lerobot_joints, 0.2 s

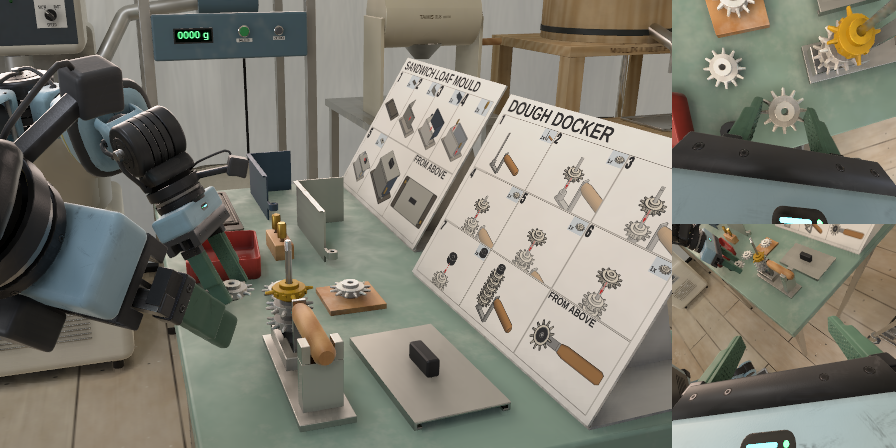R joints 101 35 -33 120 -89 88 10, 466 -84 235, 26 71 -65, 92 -38 -5, 110. L joints -14 98 48 132 -101 66 40, 459 354 54, 44 -9 -89, -19 -98 1, 55. Torso joints 345. Camera 590 -498 434, 1 94 -33, 100 -1 -1
{"right_j1.pos": 101.3, "right_j2.pos": 35.3, "right_j3.pos": -32.8, "right_j4.pos": 120.2, "right_j5.pos": -89.2, "right_j6.pos": 88.1, "right_j7.pos": 10.3, "right_grip.pos": 100, "left_j1.pos": -14.1, "left_j2.pos": 97.9, "left_j3.pos": 47.6, "left_j4.pos": 131.6, "left_j5.pos": -101.3, "left_j6.pos": 66.1, "left_j7.pos": 40.2, "left_grip.pos": 50, "t1.pos": 345.0}

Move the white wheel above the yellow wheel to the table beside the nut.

{"right_j1.pos": 101.5, "right_j2.pos": 35.2, "right_j3.pos": -32.8, "right_j4.pos": 120.1, "right_j5.pos": -89.1, "right_j6.pos": 88.2, "right_j7.pos": 10.4, "right_grip.pos": 100, "left_j1.pos": -20.6, "left_j2.pos": 97.3, "left_j3.pos": 48.8, "left_j4.pos": 132.0, "left_j5.pos": -106.1, "left_j6.pos": 63.3, "left_j7.pos": 41.5, "left_grip.pos": 42, "t1.pos": 344.2}
